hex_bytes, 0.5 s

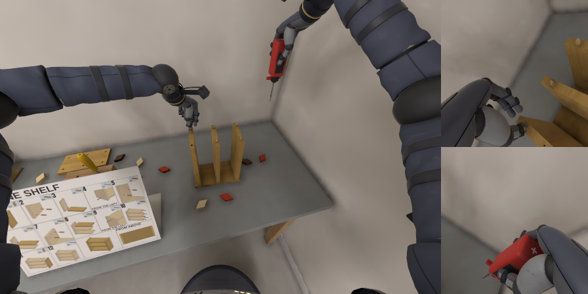R 198 185 572, 0 100 0, -25 -1 97, 34, tips 25 29 122, 23 79 125, 4 78 125, -12 65 120, -27 73 109. L -112 385 478, -4 99 -12, -25 -13 -96, 15, tips 17 -33 125, 24 -63 126, 6 -62 126, -10 -40 66, -22 -39 59. Base. Head 0 47. Camera 670, 0 73 68, 100 0 0

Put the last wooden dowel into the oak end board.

800804802800800800CC780080080080080080080080080080080080080080080058C9E952A8807FC842D5E7CC82D8018008008008008008008008008008008008008048007FF800800
